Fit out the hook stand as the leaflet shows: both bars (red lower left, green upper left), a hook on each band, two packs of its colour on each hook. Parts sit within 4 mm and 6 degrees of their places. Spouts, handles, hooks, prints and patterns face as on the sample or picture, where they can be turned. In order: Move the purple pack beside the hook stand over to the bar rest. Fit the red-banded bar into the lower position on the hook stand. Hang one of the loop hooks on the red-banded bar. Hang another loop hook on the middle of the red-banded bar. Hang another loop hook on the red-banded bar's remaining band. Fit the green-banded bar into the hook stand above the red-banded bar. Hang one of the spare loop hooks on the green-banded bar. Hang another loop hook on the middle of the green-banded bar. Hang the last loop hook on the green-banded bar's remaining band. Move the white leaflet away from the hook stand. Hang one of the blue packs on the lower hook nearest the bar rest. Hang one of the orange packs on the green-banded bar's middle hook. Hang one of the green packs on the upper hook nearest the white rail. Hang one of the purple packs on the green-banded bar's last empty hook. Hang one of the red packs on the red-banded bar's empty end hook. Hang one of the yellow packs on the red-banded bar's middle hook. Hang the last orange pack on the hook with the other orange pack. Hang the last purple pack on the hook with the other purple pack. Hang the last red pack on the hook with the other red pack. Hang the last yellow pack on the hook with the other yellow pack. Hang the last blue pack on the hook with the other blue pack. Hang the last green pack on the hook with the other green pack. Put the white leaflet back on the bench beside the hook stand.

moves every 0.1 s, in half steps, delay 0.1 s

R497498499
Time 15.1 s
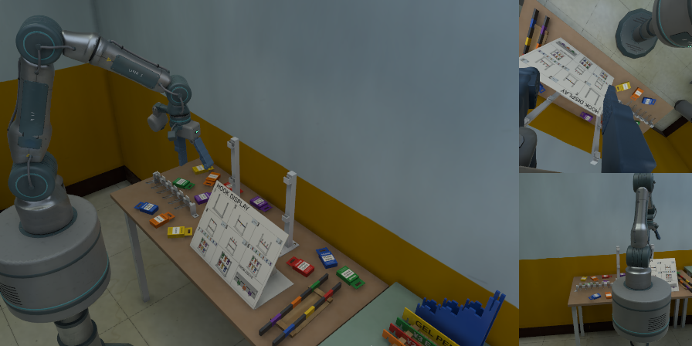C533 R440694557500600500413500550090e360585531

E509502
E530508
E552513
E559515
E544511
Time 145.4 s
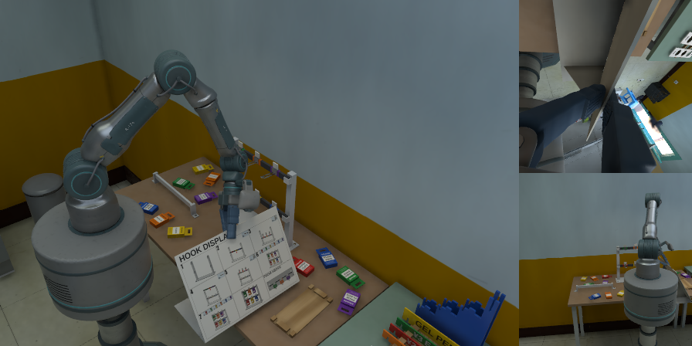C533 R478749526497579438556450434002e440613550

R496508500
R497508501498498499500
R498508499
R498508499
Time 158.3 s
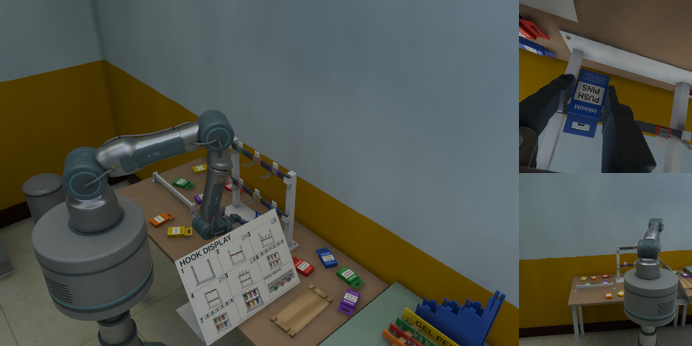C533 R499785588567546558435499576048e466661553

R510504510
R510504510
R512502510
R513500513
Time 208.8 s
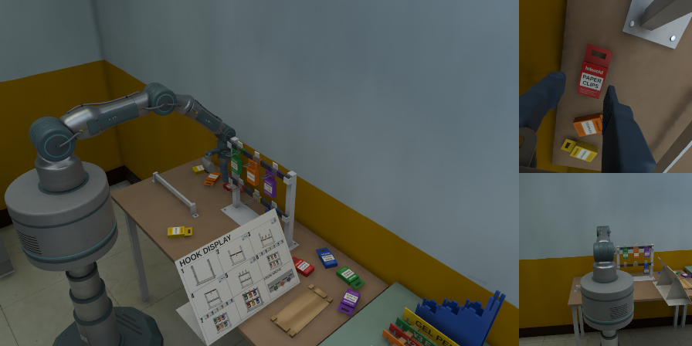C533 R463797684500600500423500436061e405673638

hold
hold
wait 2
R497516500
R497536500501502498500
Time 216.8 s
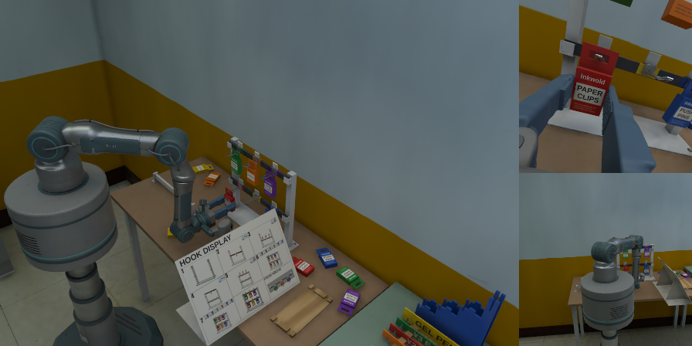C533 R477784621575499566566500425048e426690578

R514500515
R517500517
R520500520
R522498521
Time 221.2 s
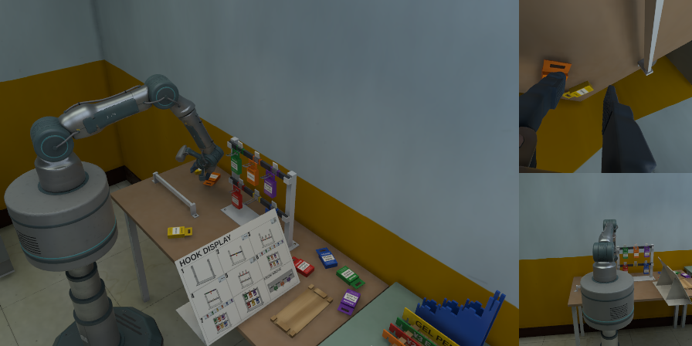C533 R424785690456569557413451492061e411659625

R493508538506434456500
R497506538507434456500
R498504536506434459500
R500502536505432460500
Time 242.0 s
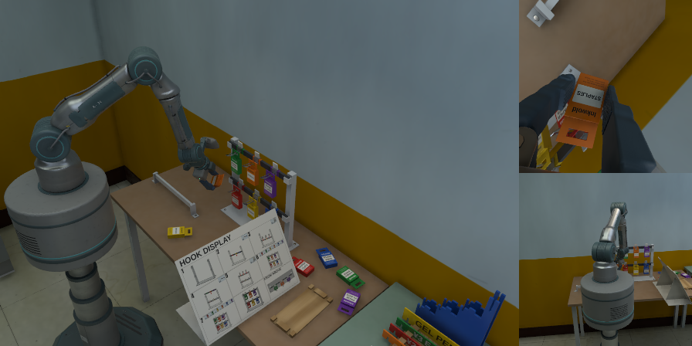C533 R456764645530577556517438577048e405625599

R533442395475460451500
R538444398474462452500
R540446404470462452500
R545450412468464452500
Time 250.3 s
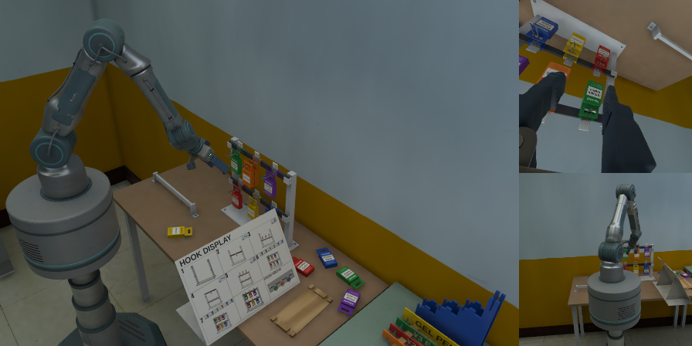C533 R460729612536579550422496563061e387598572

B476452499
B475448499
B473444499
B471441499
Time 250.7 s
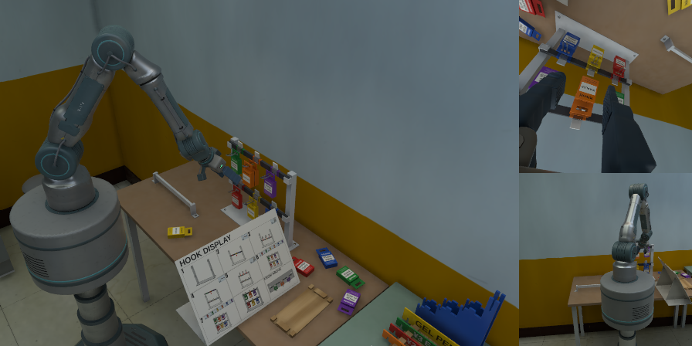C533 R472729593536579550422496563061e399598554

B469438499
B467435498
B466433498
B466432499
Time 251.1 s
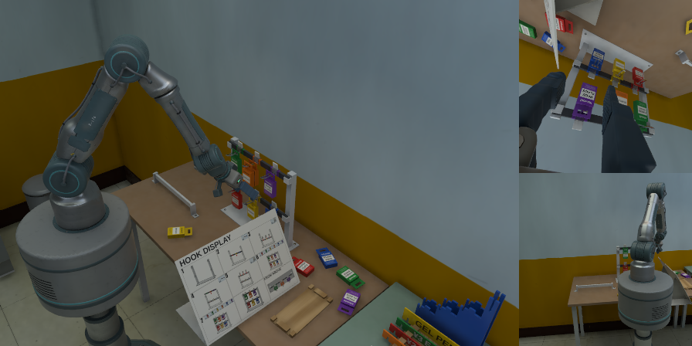C533 R488729569536579550422496563061e415598530

B467432499
B466432499
B466432498
B467433498
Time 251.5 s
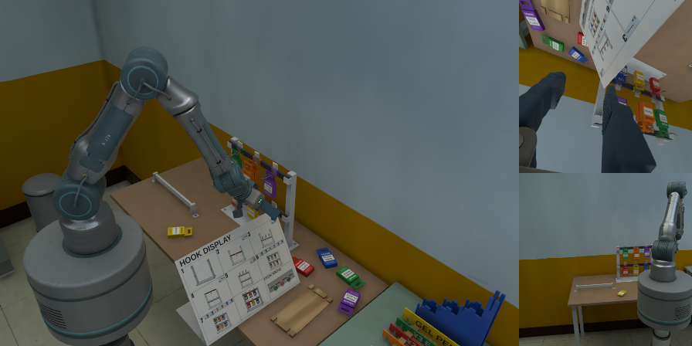C533 R505730542536579550423496563061e432598504

B468435498
B469437499
B470439499
B471442499
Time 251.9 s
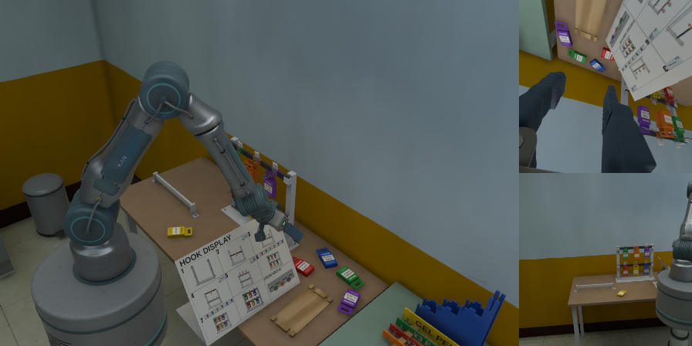C533 R522729516536579549423496564061e449598478

B473446499
B475451499
B478455499
B480460499
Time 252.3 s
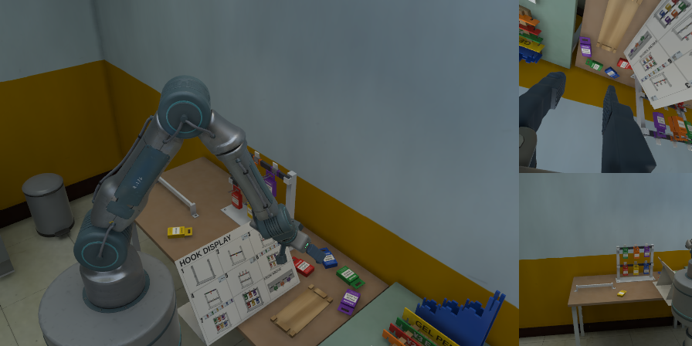C533 R536729494537579549423496564061e462598456

B483465499
B486471500
B489477500
B492483500
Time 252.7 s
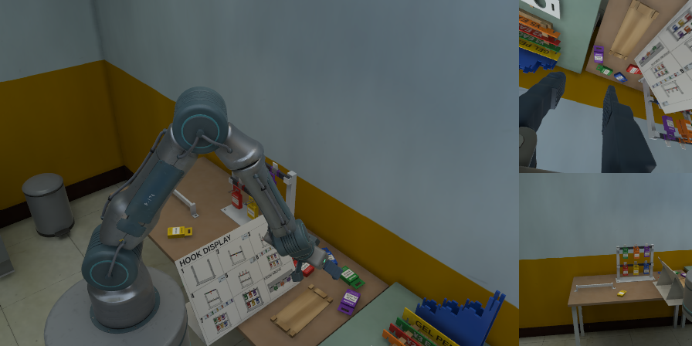C533 R545729479537579549423496564061e472598442

B494489499
hold
hold
hold
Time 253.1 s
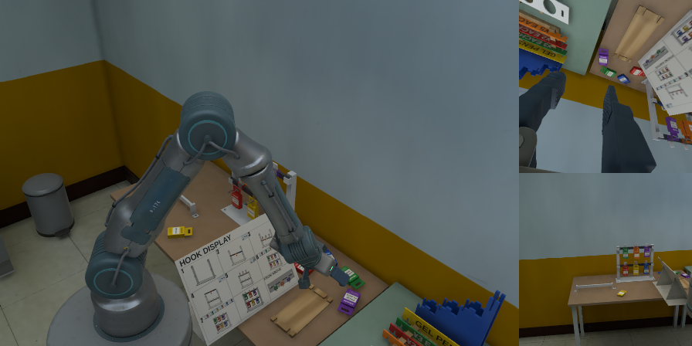C533 R549729474537579549423496564061e475598437

hold
hold
hold
hold
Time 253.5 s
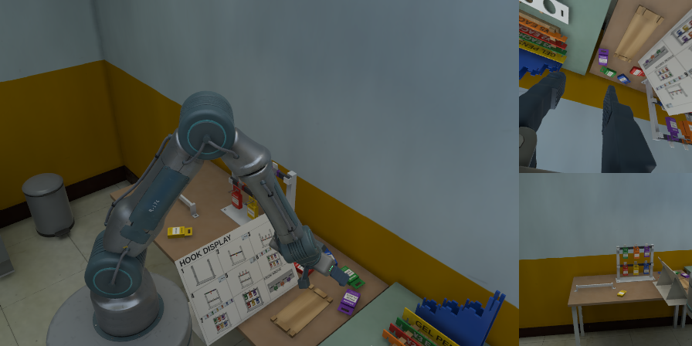C533 R548729475537579549423496564061e475598437

hold
R504512510499498501500
R514530525498494504500
R527556543497492505500
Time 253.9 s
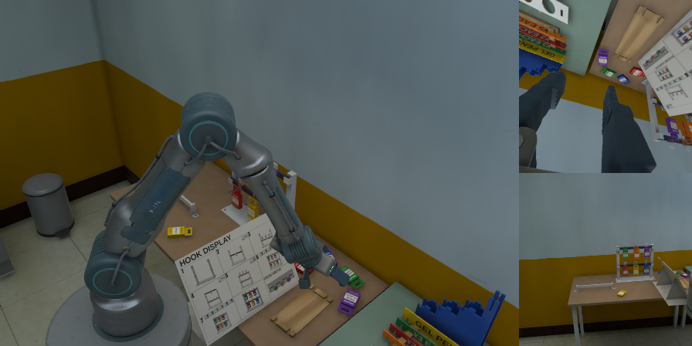C533 R549731476536579549423496563061e476598437

R539574556495490507500
R542586564492488507500
R545590567494488505500
R543590568494490502500
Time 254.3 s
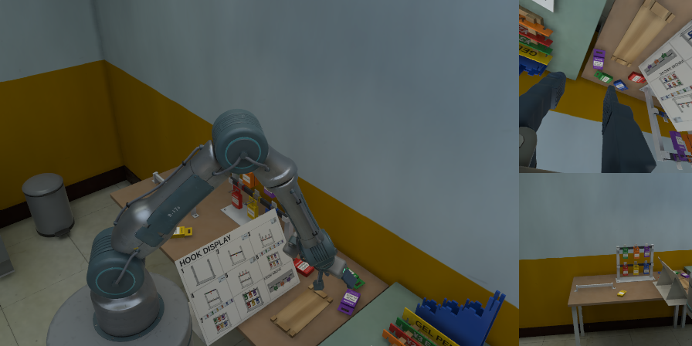C533 R558748488527583548418494557061e490611445

R543590567494492502500
R544590567494492499500
R544592567493494497500
R545594566495496496500
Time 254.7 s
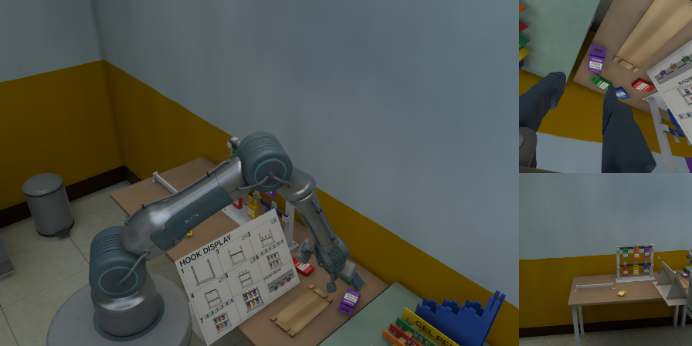C533 R567768502523586546415495552061e502629455

R544594564496496493500
R539590554496498493500
R532582544
R522562529
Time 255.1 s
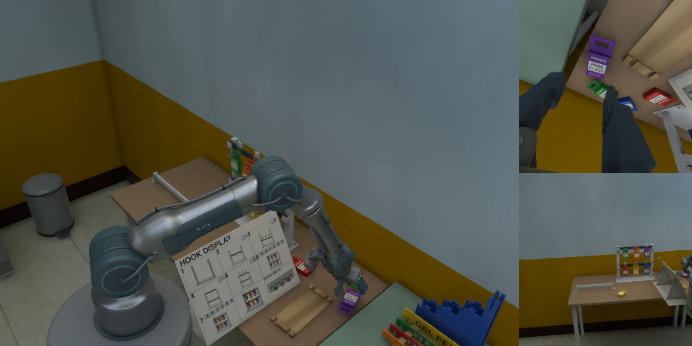C533 R576788515524587543413499550061e510651465

R511540514
R505516504
hold
R499496498499500498500
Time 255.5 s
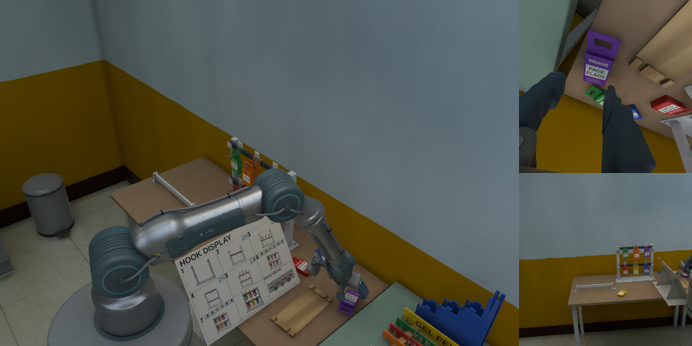C533 R579796518524587544414499550061e512662468

R497496499499500498500
R497496499
hold
hold
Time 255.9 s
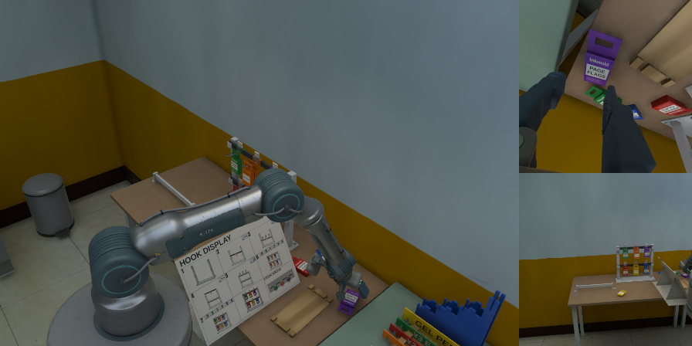C533 R579795518525587543414500550061e512662469

hold
hold
R496498498
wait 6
R495516503
R492534507501500497500
R494544510
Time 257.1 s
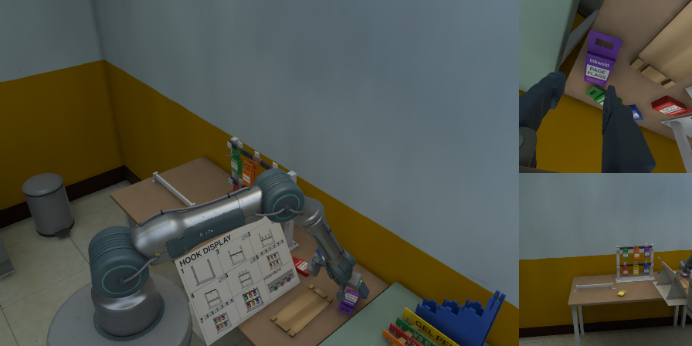C533 R579797518525587543414500550061e512663469

R499540510
R500534507
R499526505
R499512503
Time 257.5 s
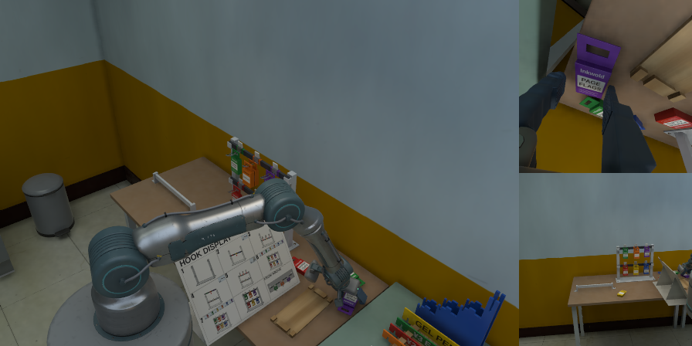C533 R579806520526586543414501550061e513672470

hold
hold
hold
hold
R497496499500500500483
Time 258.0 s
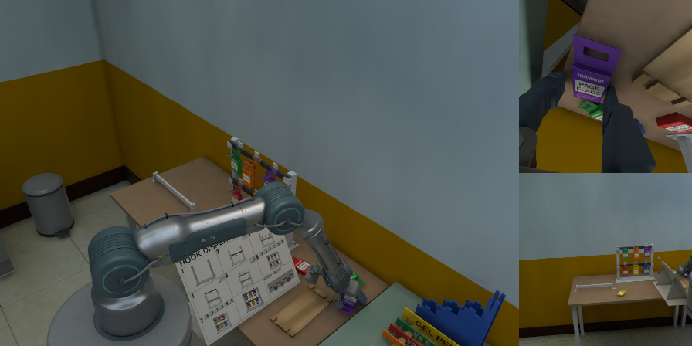C533 R579808521526586543414501550061e513674471

hold
hold
R495498499
hold
hold
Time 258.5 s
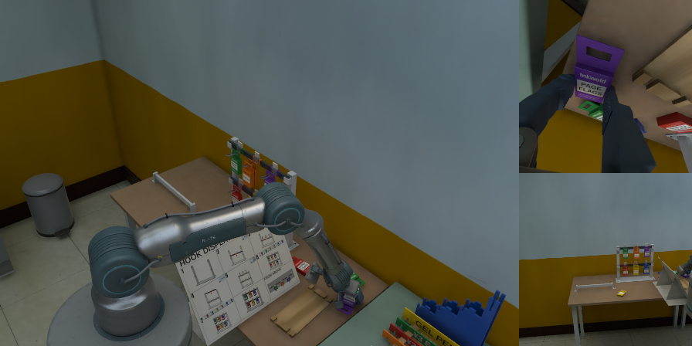C533 R579808521526586543414501550048e513674471

R495480499500498500500
R491460501497494499500
R481434507495484499500
R462424514488474500500
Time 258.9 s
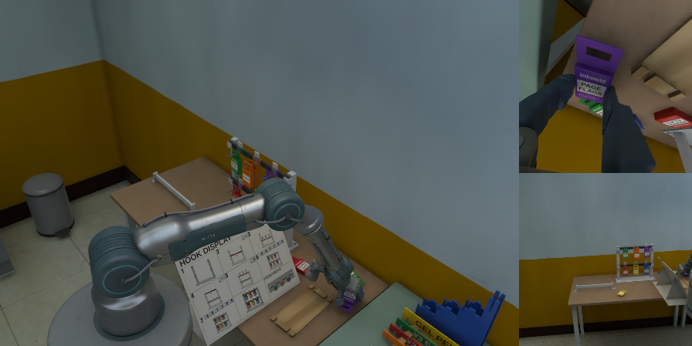C533 R579803521525587543412502548048e512670471

R446416523481460498500
R434416529474450496500
R426418531468444494500
R425422530466442493500
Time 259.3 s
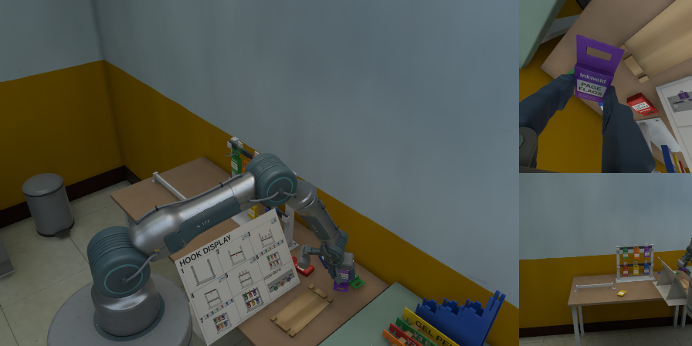C533 R568787526515592536402509519048e507654474

R425424530463442490500
R428426527462442486500
R428424526460442483500
R433424525457444480500
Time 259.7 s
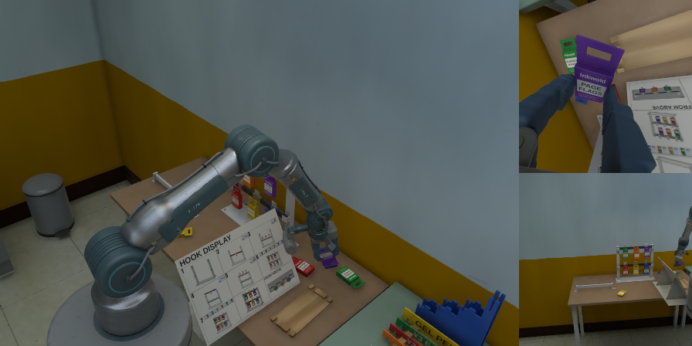C533 R553772532513598517405517475048e495639483

R436424526458446475500
R438424529459446470500
R442424528462448466500
R444424529463448463500
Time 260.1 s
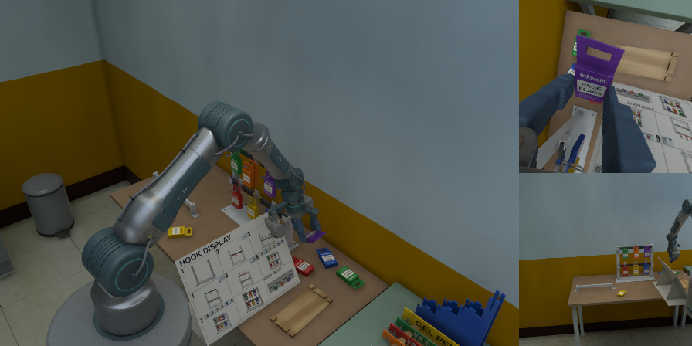C533 R540756538529596496426520435048e479626491

R444426531465448461500
R445426535469448458500
R447430536473448455500
R446432539478448455500
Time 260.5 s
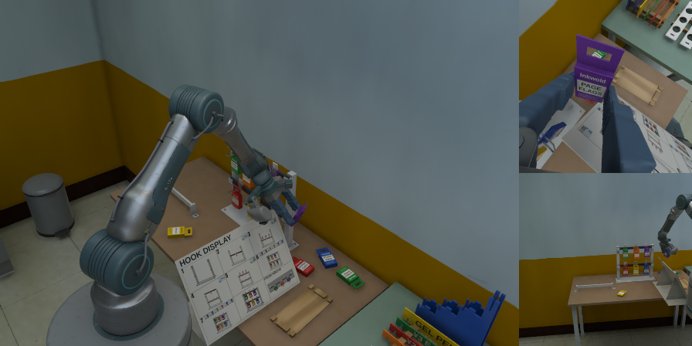C533 R528741545557582492461518410048e462617497

R445442542483444457500
R441454547484442459500
R437474551486438464500
R433494553488436472500
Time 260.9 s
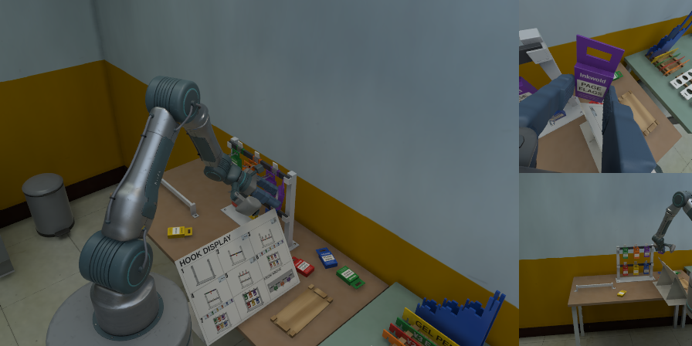C533 R516731554579560510505511401048e448612499

R433518555490434478500
R435536557492434485500
R452544559494442492500
R474540556497456496500
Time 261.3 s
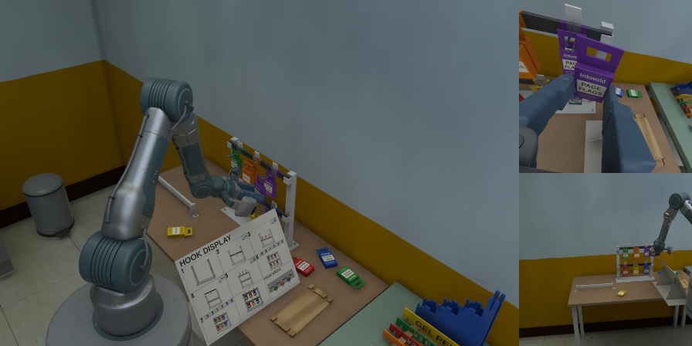C533 R502735566575551543550500413048e443614503

R500528548500472500500
R513516535502484501500
R514504517
hold
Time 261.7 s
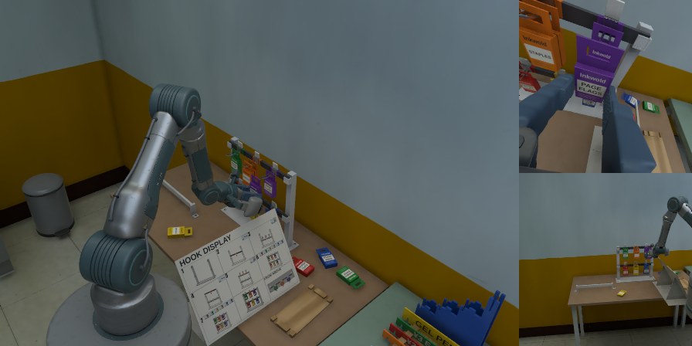C533 R502741576566550556565499424048e447620507

hold
hold
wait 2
R503498497
R504498498501498498500
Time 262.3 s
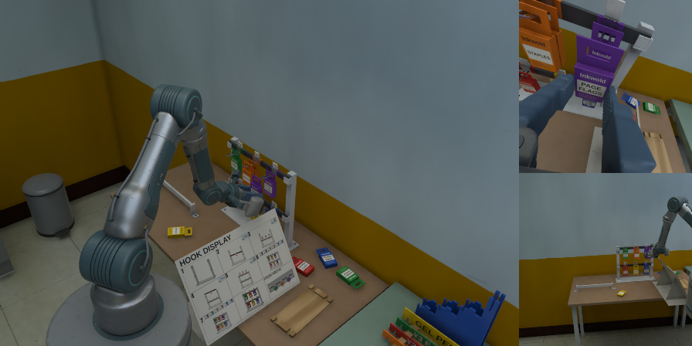C533 R502741576566550556565499424048e448620507

hold
hold
hold
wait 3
R507494504500500503500
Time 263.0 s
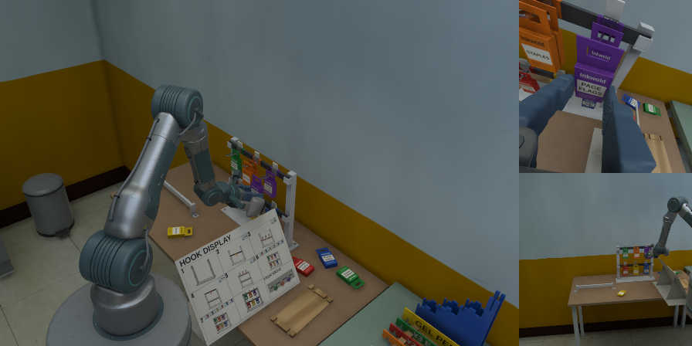C533 R503741576566550556565499424048e448621507

R513492512502500504500
R517494515
R515498510
R514500509
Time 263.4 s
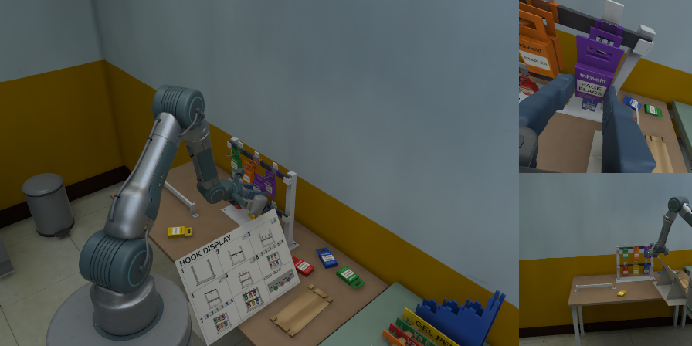C533 R505741578565551557565501424048e449621506

R514500509
R512502510
R512502510
R515502510
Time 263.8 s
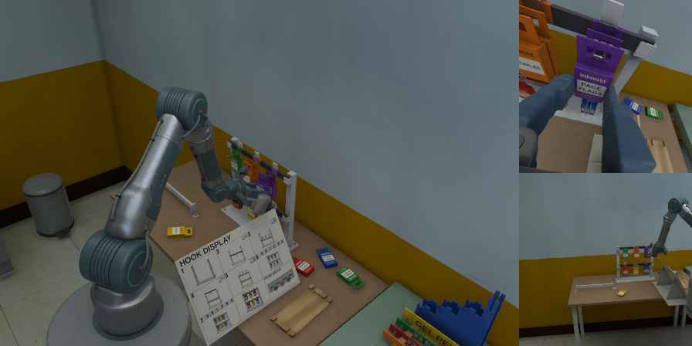C533 R508741581565551557565501424048e451622507

R515502510
R510502506
R504502501
R500500497
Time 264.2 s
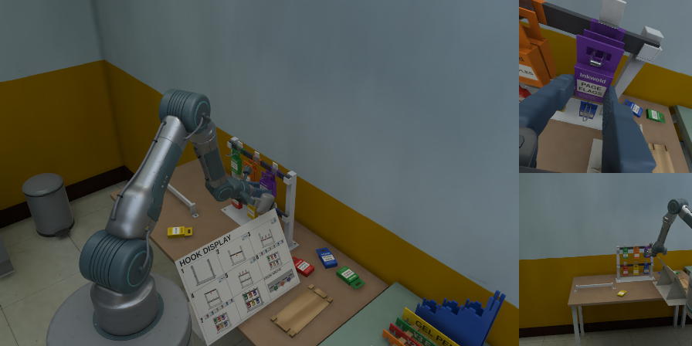C533 R511742583565551557565501424048e453624508

hold
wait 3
R500500497
hold
hold
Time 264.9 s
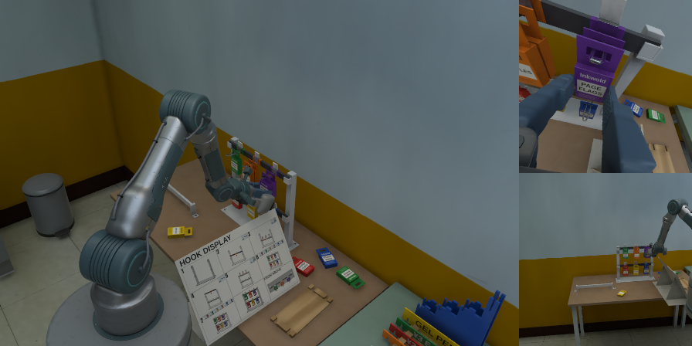C533 R511743583565551557565501424048e453625508

hold
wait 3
R500498497502500501513
hold
R500498497500500500500
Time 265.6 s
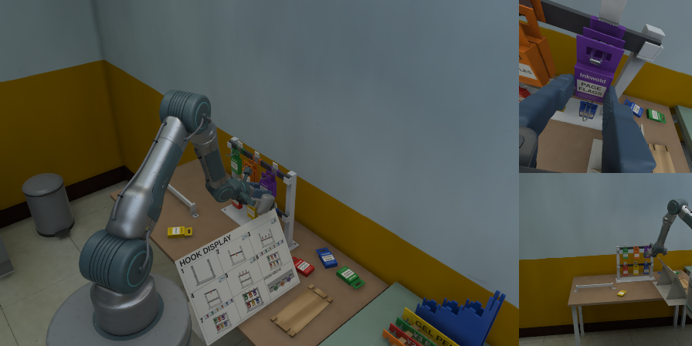C533 R511743583565550557565501424049e453625508

hold
hold
R501496496
hold
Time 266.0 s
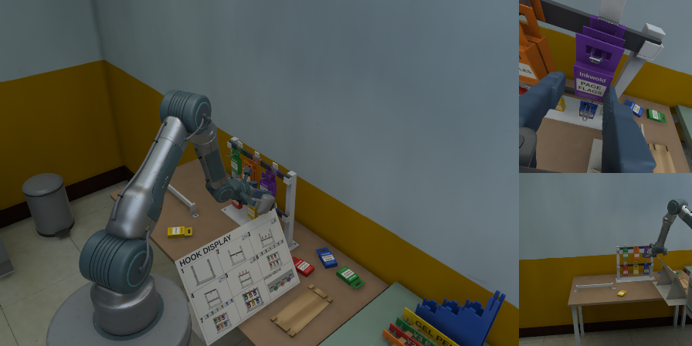C533 R511743583565551557565501424061e453625508

hold
R500498497
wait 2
R489488485
R476478472
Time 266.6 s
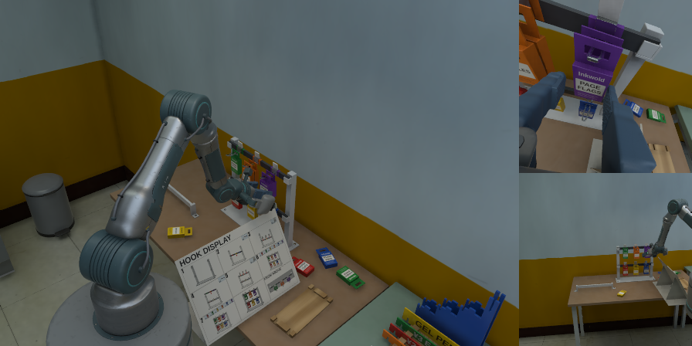C533 R511743583565551557565501424061e453625508

R468470458502506501500
R469470446503516505500
R479470433507530513500
R491474423512544518500
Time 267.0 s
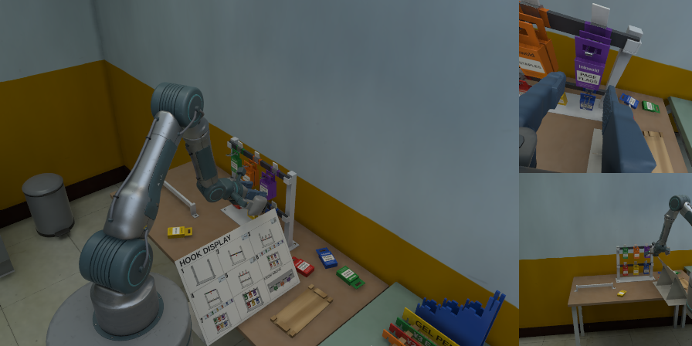C533 R505738573567551553560505420061e449618505

R508476424518554521500
R522480436524558522500
R532484449528560522500
R537490459532560521500
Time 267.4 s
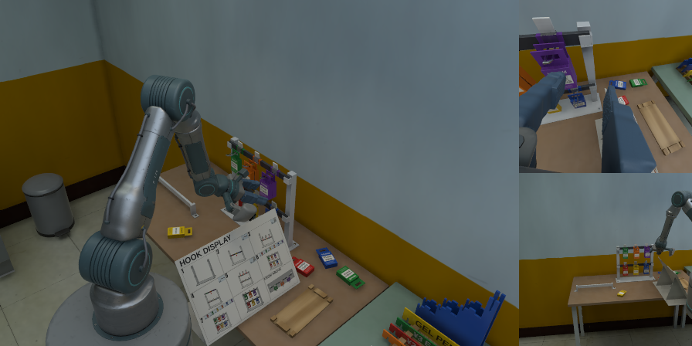C533 R507733559575556534524524406061e445612500

R537492468533560519500
R539494470534558518500
R538498474534556518500
R536500475535556519500
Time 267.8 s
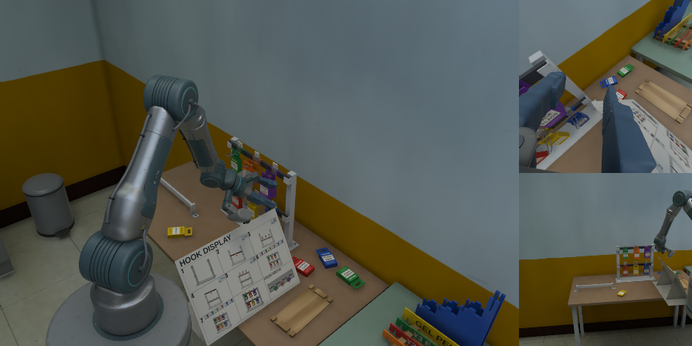C533 R515733553577562515480547414061e447611498

R535502479536556519500
R534502479535558517500
R534506479536558515500
R534508480535556514500
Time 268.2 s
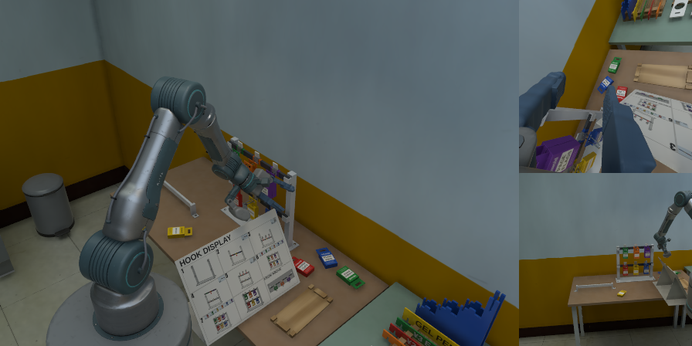C533 R523733549572570501442560445061e451612497

R534510481535556514500
R534510483536558513500
R534514482535558511500
R531516482533558511500
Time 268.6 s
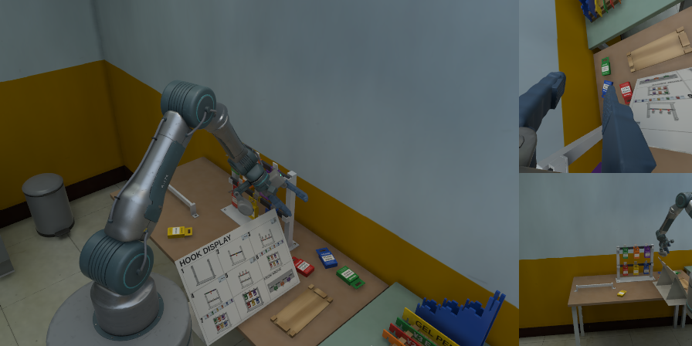C533 R530736546563577492422562490061e457614496

R532518483534558511500
R532518484534558512500
R531522484531558511500
R531524487531560510500
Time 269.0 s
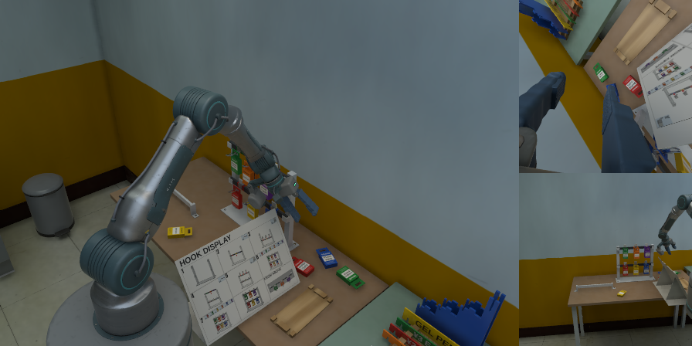C533 R537741542551585487423552538061e464618496

R532526488532562511500
R531528489531560511500
R532532491529560509500
R530536495527562509500
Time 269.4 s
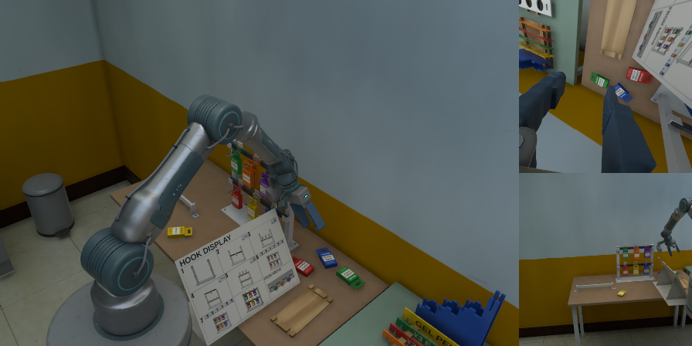C533 R544747540538592487446533577061e473623495

R528540503526562511500
R526546512526562512500
R525558525522564510500
R520570536520564509500
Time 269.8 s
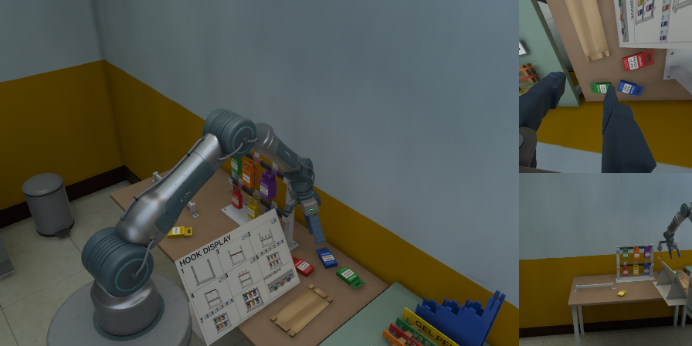C533 R551756542525596490486514598061e481633495

R515584548519564510500
R511592556520564510500
R504600558520564511500
R496600553518560512500
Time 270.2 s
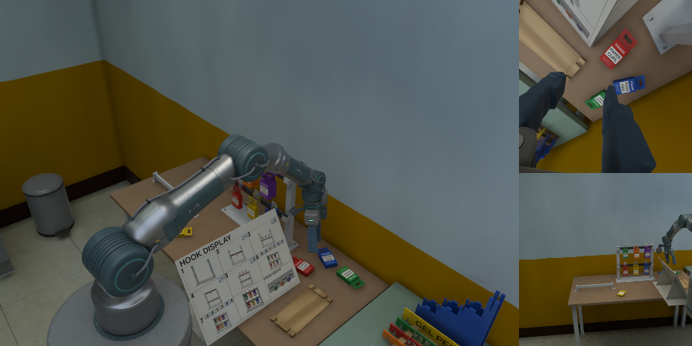C533 R555775553513599494532501595061e489654500

R484592539513552512500
R477580524508542511500
R476558511506528508500
R481538502503516508500
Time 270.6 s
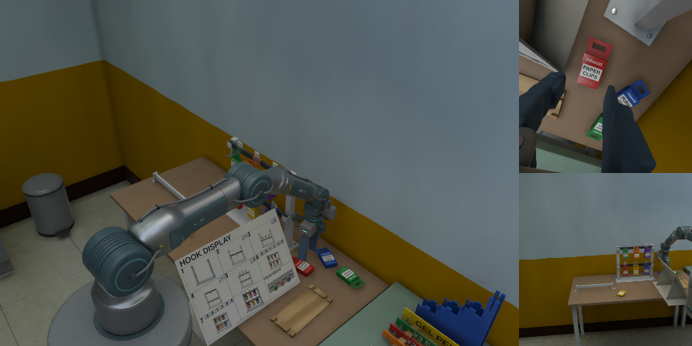C533 R552794560502600499564500577061e492678502

R489516499
hold
hold
hold
